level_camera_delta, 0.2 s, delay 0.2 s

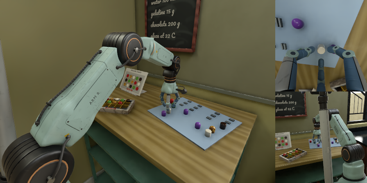R 167 399 726, 1 100 0, -98 1 -21, 40, tips 0 -28 147, 24 14 147, -24 14 147. Base. Camera 454, -1 39 92, 100 3 0

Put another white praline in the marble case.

R499513499500500500487t500507500i494496500m506496500
